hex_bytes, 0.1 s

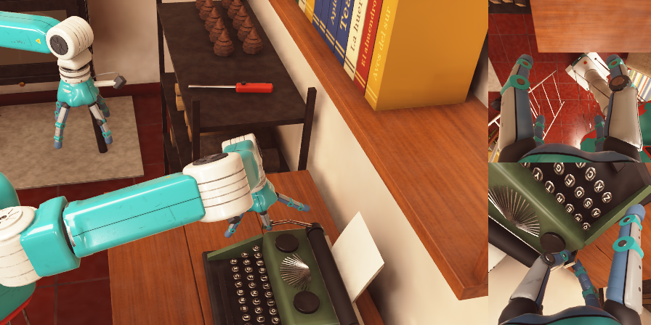R 95 935 980, 31 95 4, -17 1 99, 2, tips 0 -6 124, 92 0 112, 0 10 124, -92 0 112. L -317 759 1077, 0 100 0, 85 0 -53, 126, tips 0 73 123, 73 0 123, 0 -73 123, -73 0 123. Camera 1074, 3 61 79, 100 -4 0

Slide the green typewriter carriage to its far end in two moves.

7FE841802800800800FFF80086E7967DA800826800782753826800826800800800800800800000800800800800800800800800800800800800
